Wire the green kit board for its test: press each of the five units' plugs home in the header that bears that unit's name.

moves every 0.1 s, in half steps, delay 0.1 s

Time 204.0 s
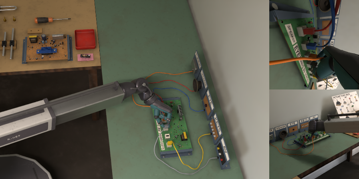C557 R559837422511568428599500515000t514544619i515570623m507533570r492529564l483531557e505797439

R504494499501498502500
R504494499
Rt504525485i507459484
Rt505529482i508456481
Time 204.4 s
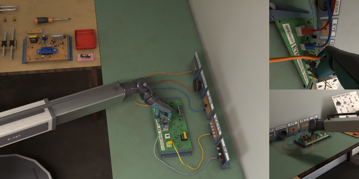C557 R559837422511568428599501516000t516541620i516568623m507533570r492529564l483531557e506796438

hold
hold
R501502502t504527485i507460484m500500501r500500499l500500502
R502506501t502513494i504474493m500500503r500500504l501499505
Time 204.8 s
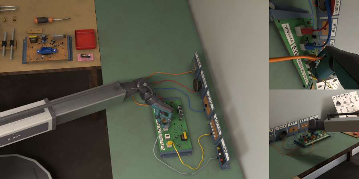C557 R559837422511568428599501516000t516541620i516567623m507533570r492529564l483531557e506795438

Rt500494501i501494499m499502509r500501510l500500509
R502502501t500492502i500498500m499502510r500501508l500502512
R497482511t500488502i499501500m500503509
R485456523t500486501i499505500m500501505r499501503
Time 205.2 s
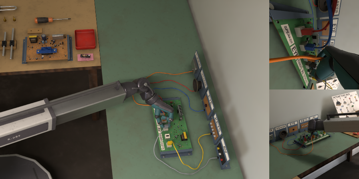C557 R560837422511568428599501516002t515534622i516567623m506534579r492530574l482531567e507796439

R465432522t500488500i499509500m500502506r499501503
R447424512l500501502
R431428498i500504500r500501502
R419438483
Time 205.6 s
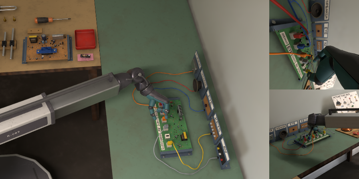C557 R551822426512568428599501517020t515521622i515575623m506536586r491531577l481532570e500785442

R413448470
R414458465
R429472467
R448482475
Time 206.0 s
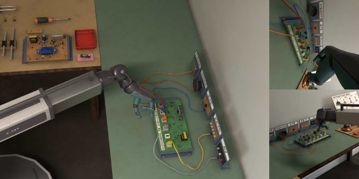C557 R533812420512568428599501517021t515520622i515575623m506537587r491532578l481533570e482774436

R474492486
hold
hold
hold
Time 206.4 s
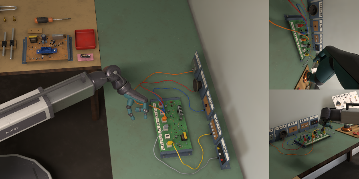C557 R528810418511568428599501516021t515520622i515575623m506537587r491532578l481533570e475772432

hold
hold
hold
hold
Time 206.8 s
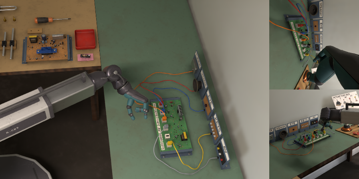C557 R528810418511568428599501516021t515520622i515575623m506537587r491532578l481533570e475772433

hold
hold
hold
hold
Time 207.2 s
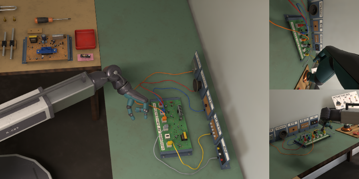C557 R528810418511568428599501516021t515520622i515575623m506537587r491532578l481533570e475772433

done
